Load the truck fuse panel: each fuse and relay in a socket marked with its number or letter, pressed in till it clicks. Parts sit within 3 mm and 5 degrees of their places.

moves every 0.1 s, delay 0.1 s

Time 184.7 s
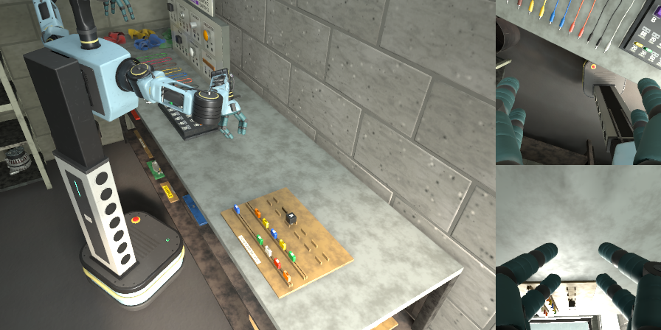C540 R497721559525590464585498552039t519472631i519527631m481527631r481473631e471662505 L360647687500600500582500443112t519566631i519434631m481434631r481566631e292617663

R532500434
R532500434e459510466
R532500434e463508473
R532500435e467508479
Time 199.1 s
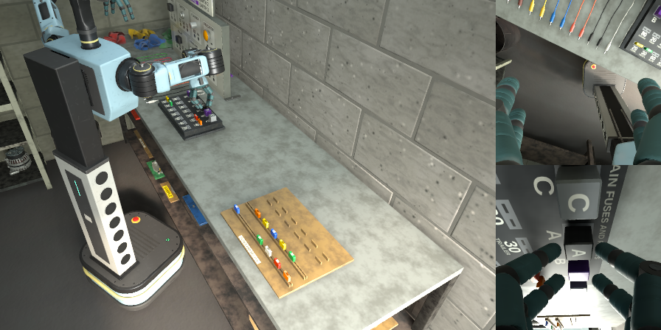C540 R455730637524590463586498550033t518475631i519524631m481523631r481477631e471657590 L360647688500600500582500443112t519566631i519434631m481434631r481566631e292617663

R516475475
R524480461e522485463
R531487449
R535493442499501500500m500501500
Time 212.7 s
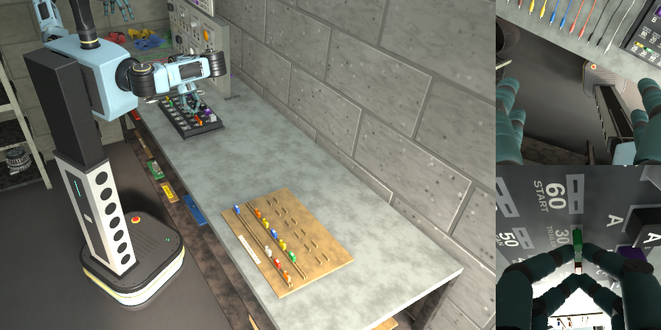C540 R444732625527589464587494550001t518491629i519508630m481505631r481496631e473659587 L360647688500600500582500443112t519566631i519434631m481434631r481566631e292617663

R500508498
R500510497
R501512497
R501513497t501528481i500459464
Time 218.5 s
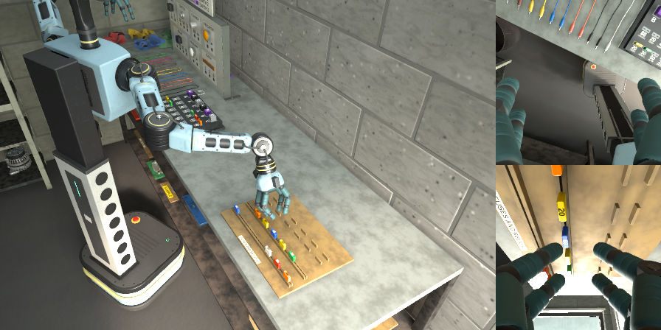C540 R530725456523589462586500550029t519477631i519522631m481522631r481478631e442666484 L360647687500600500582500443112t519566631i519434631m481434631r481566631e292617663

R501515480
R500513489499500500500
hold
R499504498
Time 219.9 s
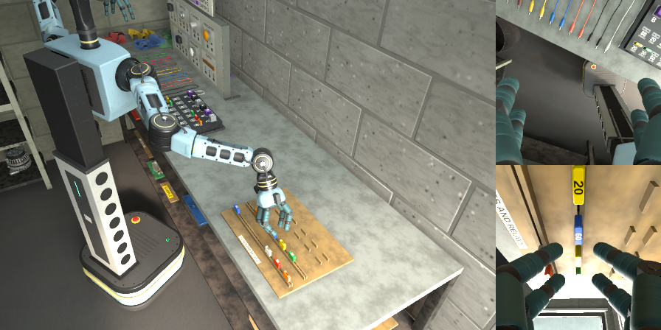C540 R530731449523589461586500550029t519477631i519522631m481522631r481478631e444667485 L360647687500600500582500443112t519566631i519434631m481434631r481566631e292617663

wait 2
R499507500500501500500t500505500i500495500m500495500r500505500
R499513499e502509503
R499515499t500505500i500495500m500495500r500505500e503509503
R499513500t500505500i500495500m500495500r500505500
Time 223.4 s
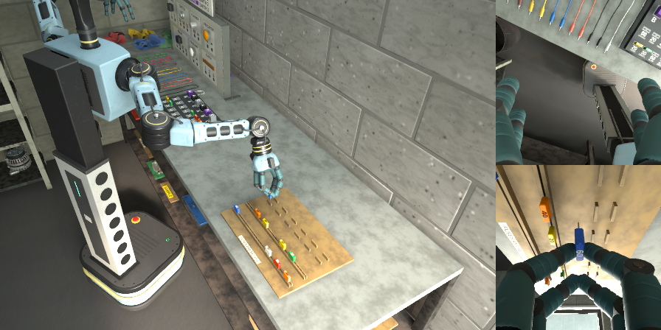C540 R526720483524589460587499550001t519493630i519510631m481505630r481496630e440664483 L360647687500600500582500443112t519566631i519434631m481434631r481566631e292617663

R483500569
R481500568
R480500568
R478500567e521501509
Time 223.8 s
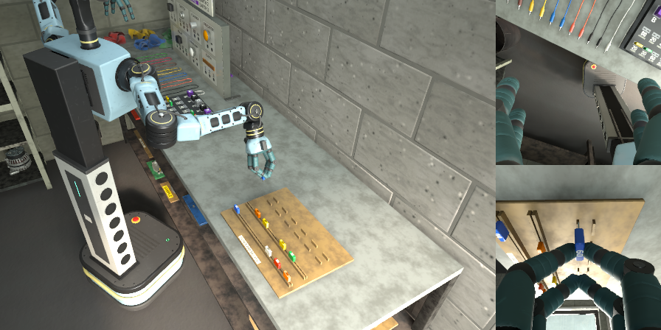C540 R520720506524589460587499550001t519493630i519510631m481505630r481496630e444664484 L360647687500600500582500443112t519566631i519434631m481434631r481566631e292617663

R477500567e524502511
R475499566501500500500e527502514
R473500566e531500518
R472500565e534498521
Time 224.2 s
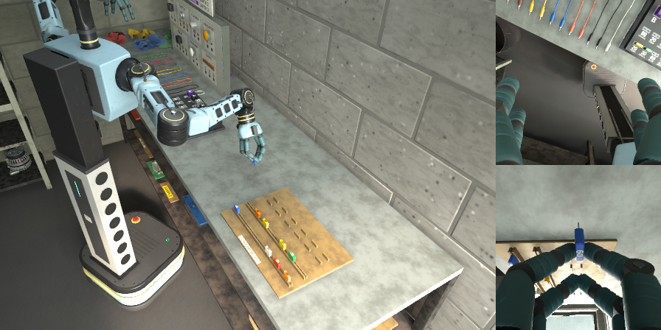C540 R512720528524589461587498550001t519493630i519510631m481505630r481496630e453664489 L360647687500600500582500443112t519566631i519434631m481434631r481566631e292617663

R470499564501500500500t500529480i500456461e536496525
R469499563e538494529
R467499562
R465500562
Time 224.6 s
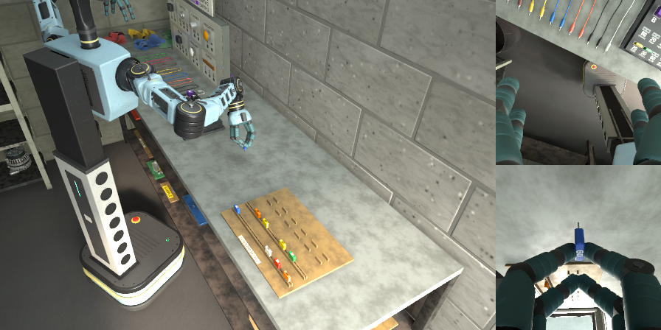C540 R502720550525589461587498550001t519493630i519510631m481505630r481496630e465662499 L360647687500600500582500443112t519566631i519434631m481434631r481566631e292617663

R463500561
R462500560
R460500559501499500500
R459500558
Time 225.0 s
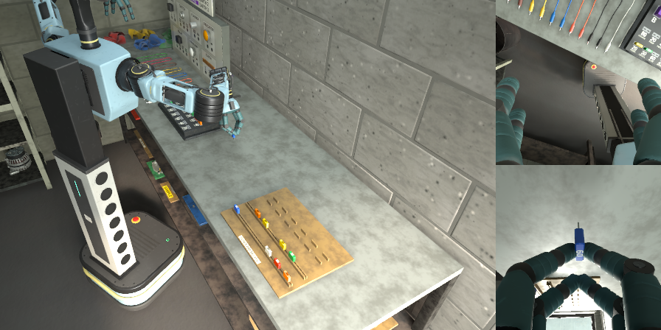C540 R490720570525589461587498550001t519493630i519510631m481505630r481496630e478658516 L360647688500600500582500443112t519566631i519434631m481434631r481566631e292617663

R457500557e525486567
R456499556e519485572
R455499554
R454499553
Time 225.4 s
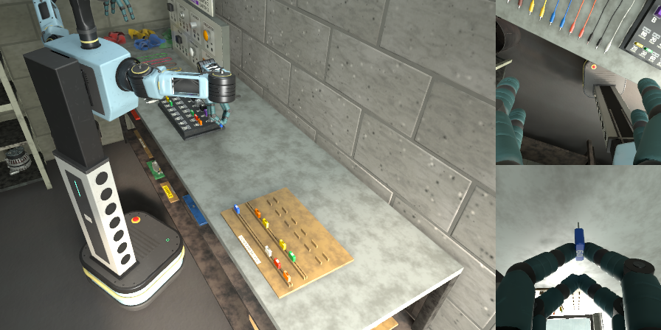C540 R476720588526589461586497551001t519493630i519510631m481505630r481496630e485654539 L360647688500600500582500443112t519566631i519434631m481434631r481566631e292617663

R452500552502500500500
R450500552
R449500550
R448500549e482500568
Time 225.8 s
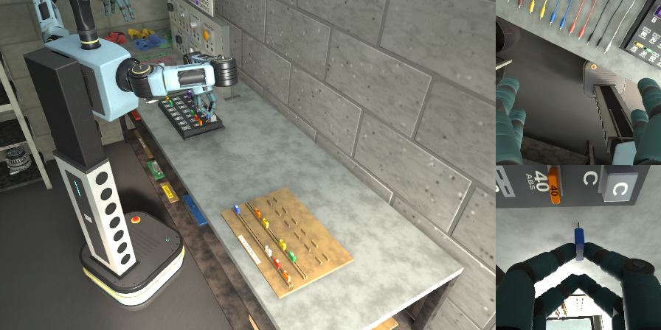C540 R460720606526589462586496551001t519493630i519510631m481505630r481496630e484653563 L360647688500600500582500443112t519566631i519434631m481434631r481566631e292618663

R447500548e476499566
R446500547e470495564
R446500545e464493561
R446500542e461496556
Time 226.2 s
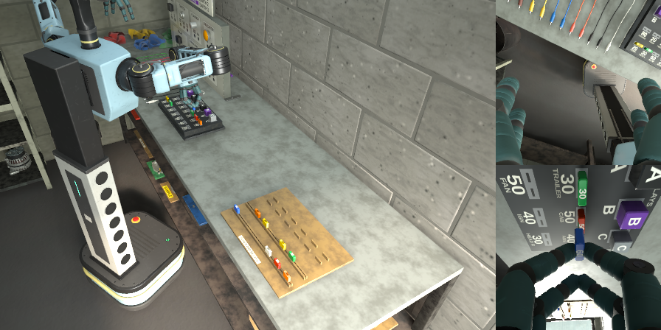C540 R442720621526589462586497551001t519493630i519510631m481505630r481496630e474652585 L360647688500600500582500443112t519566631i519434631m481434631r481566631e292617663

R450501538e462500547
R455502533
R462504527
R470505521
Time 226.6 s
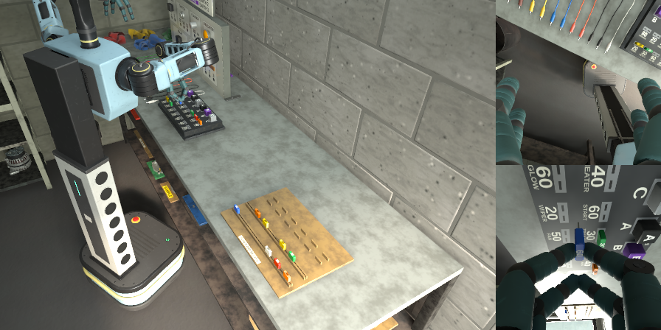C540 R426721633526589462586496551001t519493630i519510631m481505630r481496630e462652599 L360647688500600500582500443112t519566631i519434631m481434631r481566631e292617663

R479506514
R487506508
R493505503501500500500t500529481i500455460
hold
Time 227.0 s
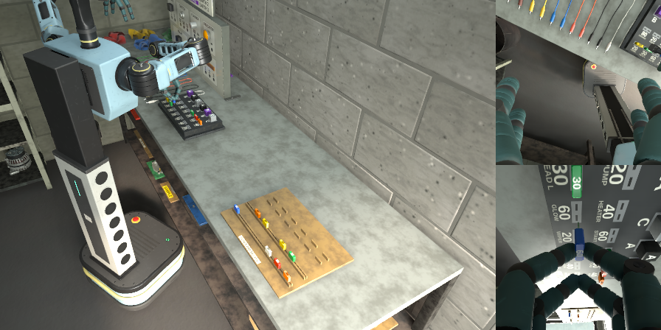C540 R420723637526589462586496551001t519493630i519510631m481505630r481496630e457655603 L360647688500600500582500443112t519566631i519434631m481434631r481566631e292617663

R499501500501500500500
hold
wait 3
R501499498
R502500497
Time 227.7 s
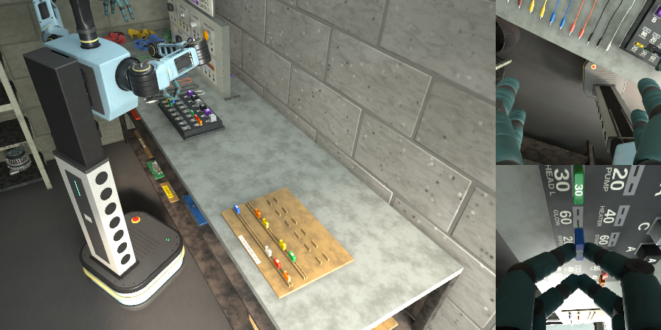C540 R420723638526589463586496551001t519492630i519510631m481505630r481496630e457655604 L360647688500600500582500443112t519566631i519434631m481434631r481566631e292617663

R502500497
hold
hold
hold
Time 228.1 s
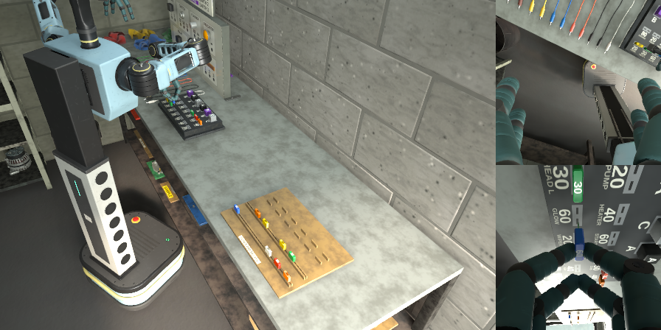C540 R421723637526589463586496551001t519492630i519510631m481505630r481496630e457655603 L360647688500600500582500443112t519566631i519434631m481434631r481566631e292617663

R500505498
R500510498
R501514498
R501515498
R501513499
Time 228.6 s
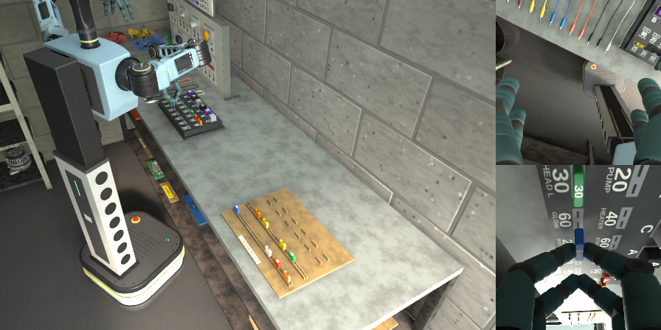C540 R421727637526589463586496551001t519492630i519510631m481505630r481496630e457657604 L360647688500600500582500443112t519566631i519434631m481434631r481566631e292617663

R500510499501499500500
R500507499
R500507498
R500508498
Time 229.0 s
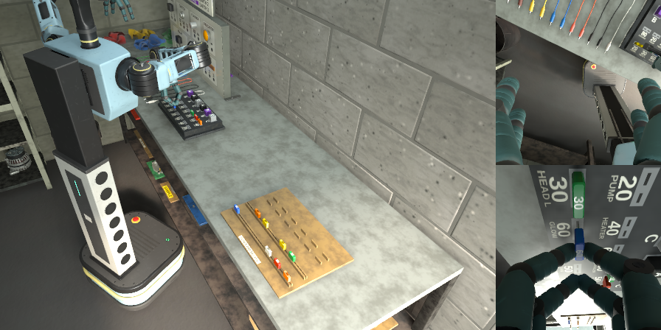C540 R421730637526589464586496551001t519492630i519510631m481505630r481496630e456658604 L360647688500600500582500443112t519566631i519434631m481434631r481566631e292617663

R500509498
hold
R501505498
hold
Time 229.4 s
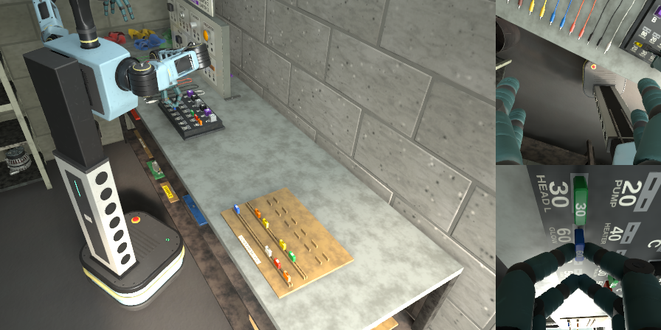C540 R421732637526590464586496551001t518492630i519510631m481505630r481496630e456659604 L360647688500600500582500443112t519566631i519434631m481434631r481566631e292617663

hold
hold
R500504499
R500507499
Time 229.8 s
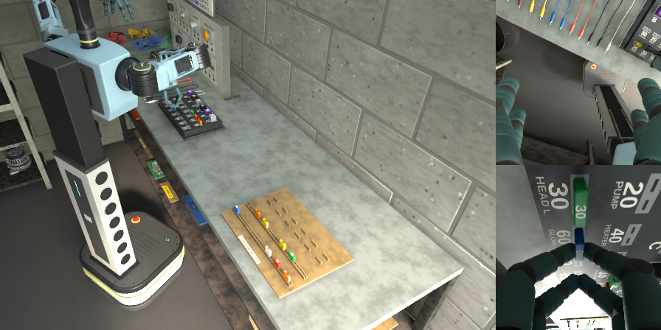C540 R421733637526590464586496551001t518492630i519510631m481505630r481496630e456660604 L360647688500600500582500443112t519566631i519434631m481434631r481566631e292617663

R500510498
R501513497
R501513497t501530479i500456462
hold
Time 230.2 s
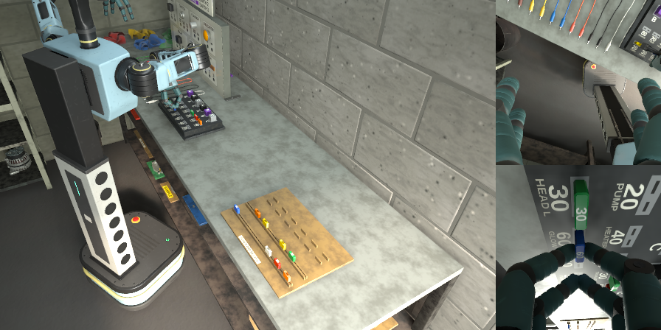C540 R421733637526590465586495551001t518493630i519510631m481505630r481496630e456660604 L360647687500600500582500443112t519566631i519434631m481434631r481566631e292617663

R502508498
R501503499
R501500499e498497502
R501498499
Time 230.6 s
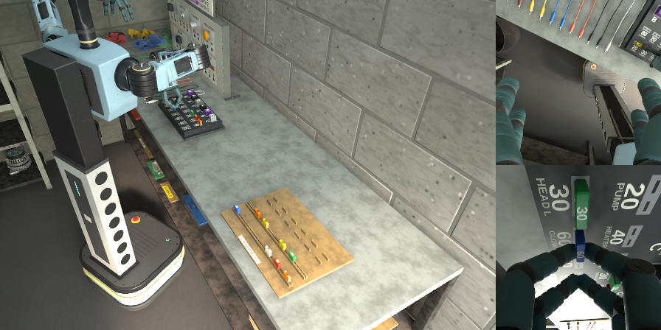C540 R421733637526590465586495551001t518493629i519510631m481505630r481496630e456660604 L360647688500600500582500443112t519566631i519434631m481434631r481566631e292617663

hold
hold
R500499499
hold
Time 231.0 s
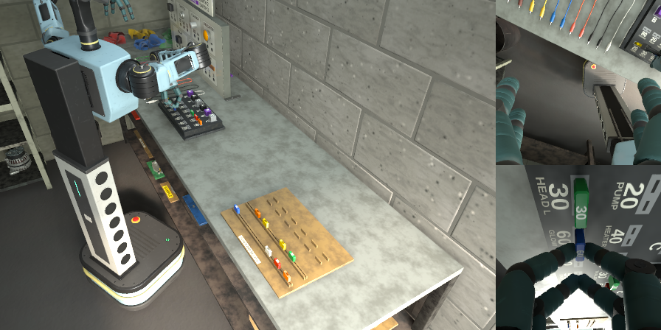C540 R421733637526589464586496551001t519493630i519510631m481505630r481496630e456659604 L360647688500600500582500443112t519566631i519434631m481434631r481566631e293618663

hold
R500500499t500516491i500474485m500477485r500523485
Rt499500500i500499500m500501500r500501500
Rt500498500i500502500m500502500r500498500
R500498499t500496500i500504500m500504500r500496500
R500493499t500490500i500510499m500511500r500488500
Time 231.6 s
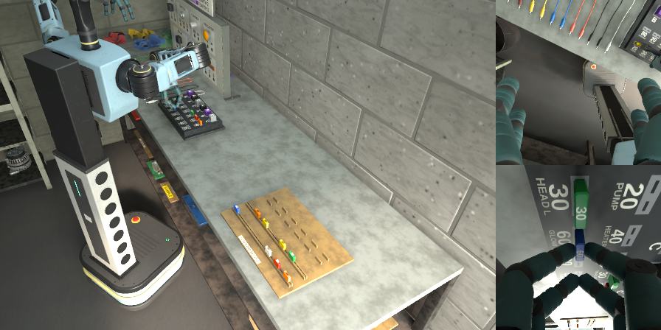C540 R421733637526589464586496551007t519490630i519513631m481508630r481493630e456659604 L360647688500600500582500443112t519566631i519434631m481434631r481566631e292618663

R502486498t500485500i500513499m500514500r500486500
R507479494t500490501i500508500m500512501r500488501
R516475487
R530477477r500496501
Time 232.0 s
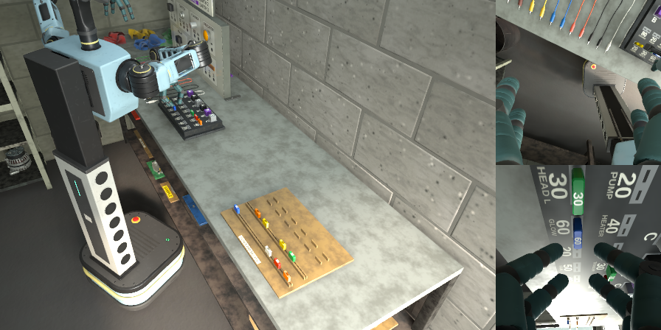C540 R423727636526590464586496551030t518477631i519523631m481521631r481480631e459656602 L360647688500600500582500443112t519566631i519434631m481434631r481566631e292618663

R541482468499501500500i500499500m500502500r500498500
R549490461e538487458
R553495457
R554498455
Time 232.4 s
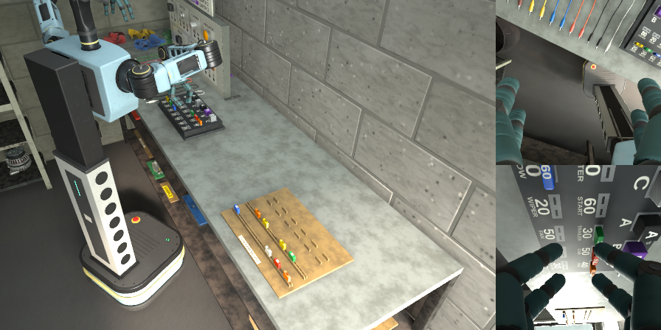C540 R438722625526590464586496551030t518477631i519523631m481523631r481478631e471651589 L360647688500600500582500443112t519566631i519434631m481434631r481566631e293618663

R553499453
R552500452
R551500451499500500500e523498438
R550500449e518498434
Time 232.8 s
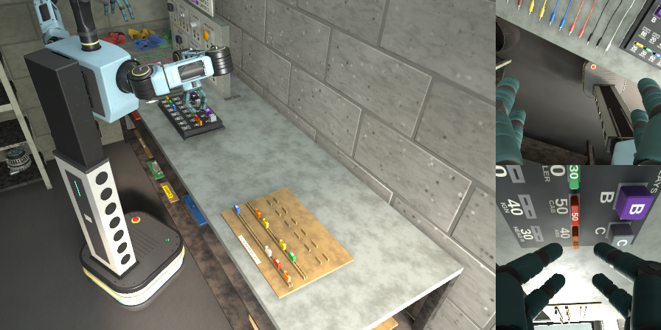C540 R455722610525590464586496551029t518477631i519523631m481523631r481478631e482650569 L360647688500600500582500443112t519566631i519434631m481434631r481566631e293618663

R549500448
R548500447
R547500447
R546500446
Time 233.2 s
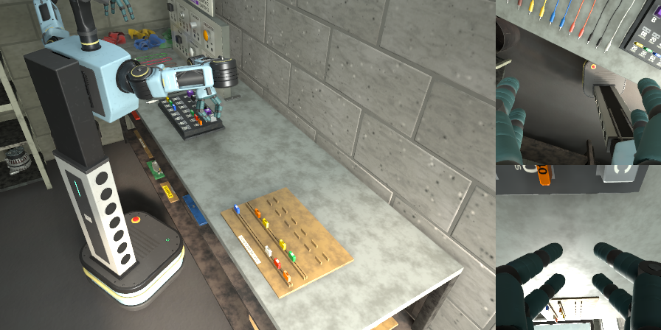C540 R472722593525590464586497551029t518477631i519523631m481523631r481478631e485652544 L360647688500600500582500443112t519566631i519434631m481434631r481566631e293618663

R544500445
R543501443498501500500
R541500442
R540501441
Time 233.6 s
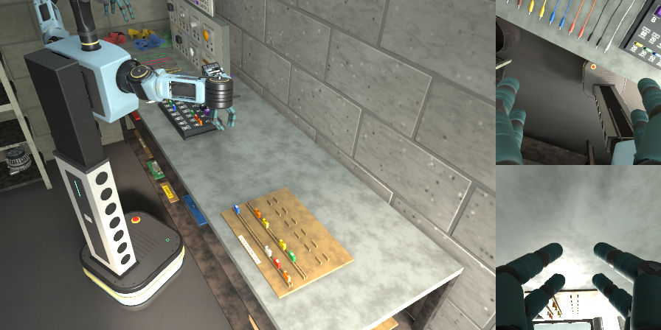C540 R487722575524590463586498550029t518477631i519523631m481523631r481478631e480658520 L360647687500600500582500443112t519566631i519434631m481434631r481566631e293618663

R539500441
R538500439
R536500438
R535500437
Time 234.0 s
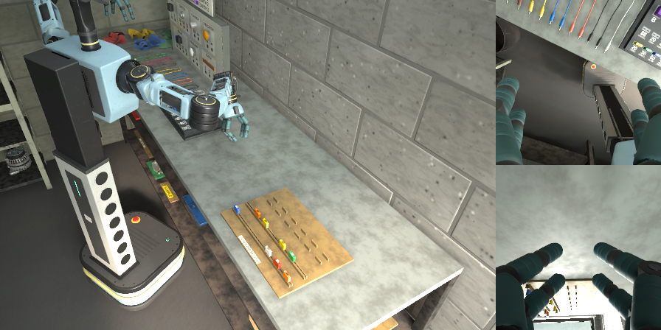C540 R500722556524590463586498550029t518477631i519523631m481523631r481478631e469664502 L360647687500600500582500443112t519566631i519434631m481434631r481566631e293618663

R533500436
R532500435
R530499435e467508478
R529499434498500500500
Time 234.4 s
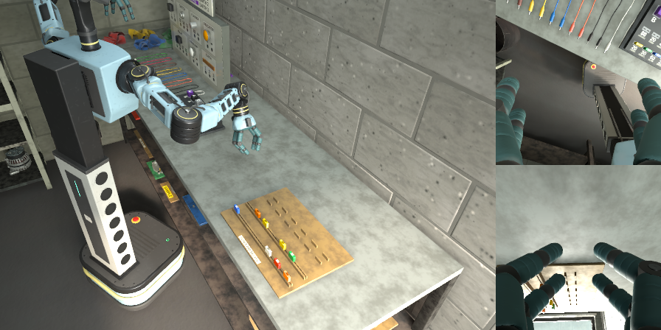C540 R511722535524590463586498550029t518477631i519523631m481523631r481478631e456667492 L360647687500600500582500443112t519566631i519434631m481434631r481566631e293618663

R527500434
R525500433
R524500432e478503489
R522499432
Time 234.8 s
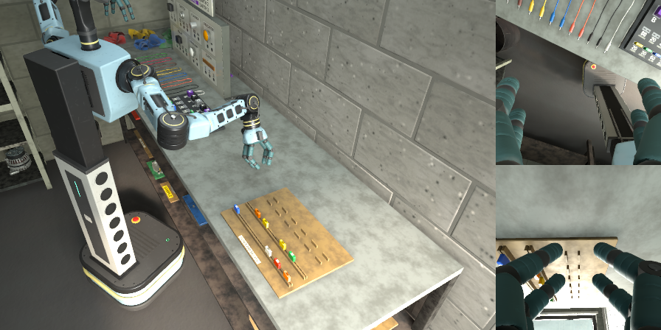C540 R521723513523590462587499550029t518477631i519523631m481523631r481478631e448668487 L360647687500600500582500443112t519566631i519434631m481434631r481566631e293618663

R521499431
R519499431
R517499430
R515499430e495502498
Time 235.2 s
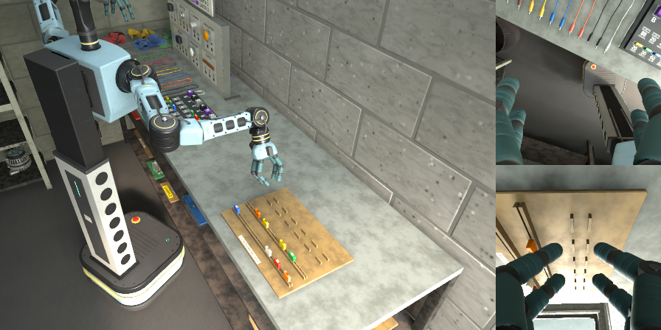C540 R528723491523590462587499550029t518477631i519523631m481523631r481478631e444668485 L360647687500600500582500443112t519566631i519434631m481434631r481566631e293618663

R514499429499500500500
R513499430
R512500430
R510500430
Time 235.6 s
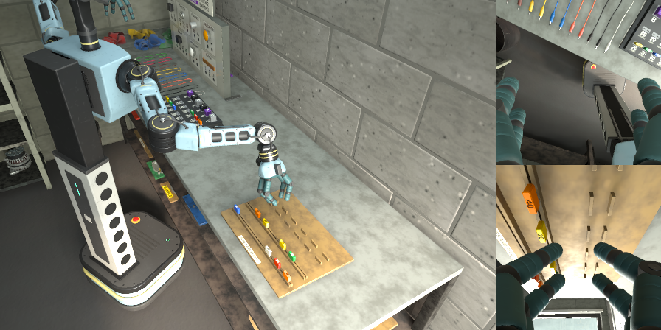C540 R533723468522590462587499550029t518477631i519523631m481523631r481478631e444668485 L360647687500600500582500443112t519566631i519434631m481434631r481566631e293618663

R508501431
R507504437
R505508444
R503512456
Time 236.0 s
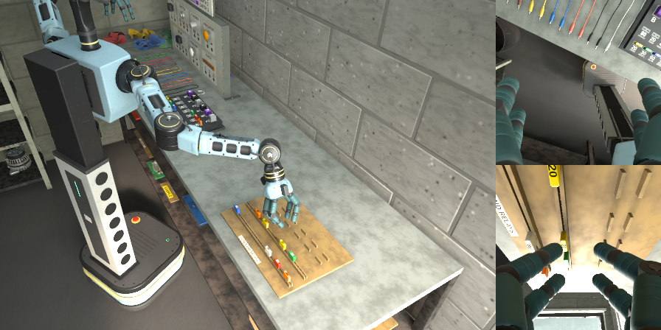C540 R536725447523590462587499550029t518477631i519523631m481523631r481478631e450668488 L360647687500600500582500443112t519566631i519434631m481434631r481566631e293618663

R502515467498501500500
R501515479
R500512489
R499507495
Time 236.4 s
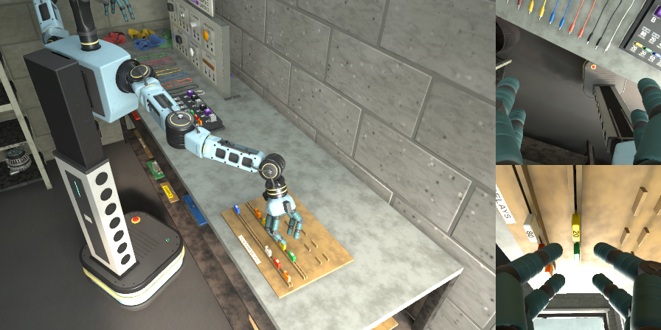C540 R537730438522590461587500550029t518477631i519523631m481523631r481478631e456670492 L360647687500600500582500443112t519566631i519434631m481434631r481566631e293618663

R498503497499500499500
hold
hold
R499499500
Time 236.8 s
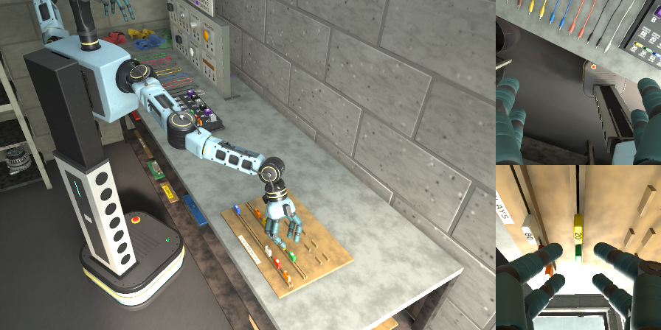C540 R537731438523589461587500550029t518477631i519523631m481523631r481478631e456670492 L360647687500600500582500443112t519566631i519434631m481434631r481566631e293618663

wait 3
R498499501
R497499502
hold
hold
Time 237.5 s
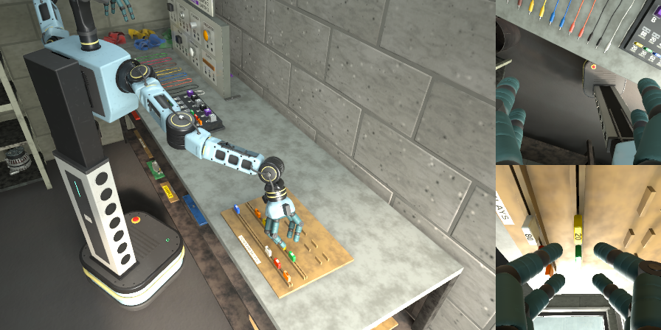C540 R536731438523589461587500549029t518477631i519523631m481523631r481478631e455670491 L360647687500600500582500443112t519566631i519434631m481434631r481566631e293618663

R499499500
hold
hold
R499506500t500505500i500496500m500496500r500505500
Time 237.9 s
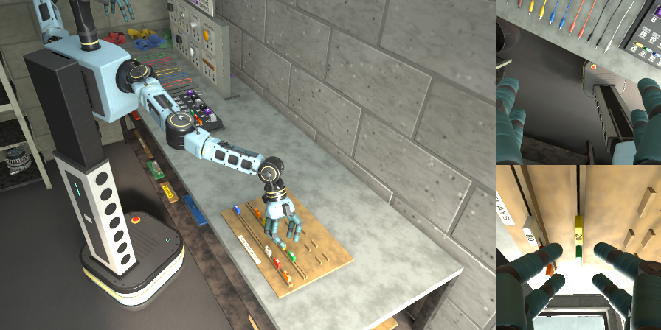C540 R537731438523589461587500549029t518477631i519523631m481523631r481478631e455670491 L360647687500600500582500443112t519566631i519434631m481434631r481566631e293618663

R499513499
R499515499t500505500i500496500m500496500r500505500
R499513499t500505500i500496500m500496500r500505500
R499507500t500505500i500496500m500496500r500505500
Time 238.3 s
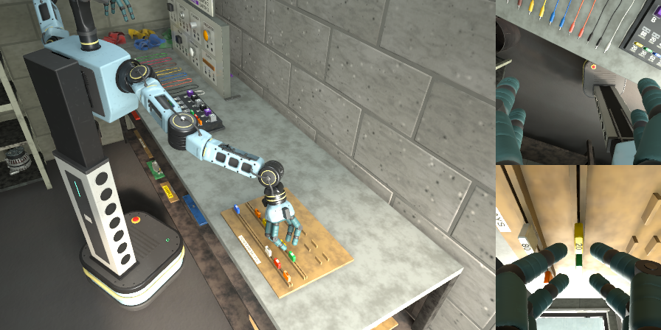C540 R537735438523589461587500550019t518483631i519518631m481518631r481483631e457672493 L360647687500600500582500443112t519566631i519434631m481434631r481566631e293618663

Rt500505500i500496500m500496500r500505500
Rt500505500i500496500m500496500r500505500
Rt500505500i500496500m500496500r500505500
Rt500505500i500496500m500496500r500505500
